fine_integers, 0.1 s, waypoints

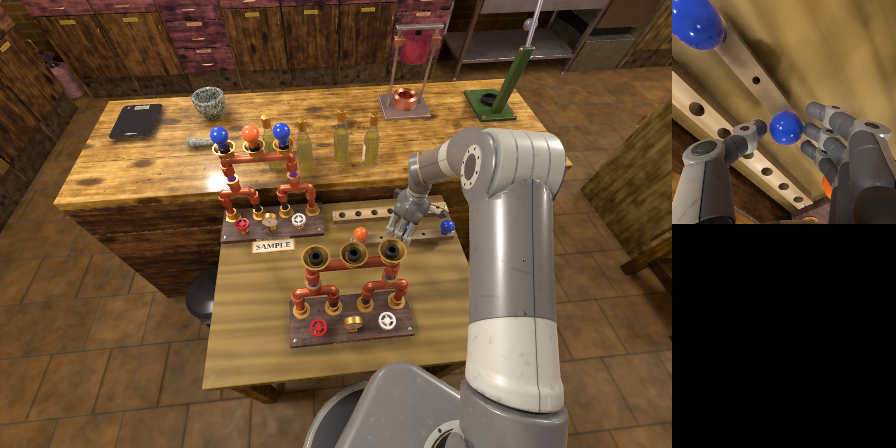R 610 304 74, 0 0 -100, -100 3 0, 49, tips 0 -35 174, 30 37 177, 0 37 178, -30 36 177. Base. Head 32 55. Camera 1 195 922, 48 30 -82, 53 -85 0
61033,30416,7415,-21800,22566,1,4855,0,-3506,17440,3034,3675,17710,0,3679,17756,-3034,3646,17725,0,0,0,5629,9650

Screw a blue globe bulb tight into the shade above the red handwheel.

61032,30384,7219,-21731,22658,41,5728,0,-4209,17596,3034,3950,17822,0,3998,17867,-3034,3926,17837,-3,2,4,5611,9649
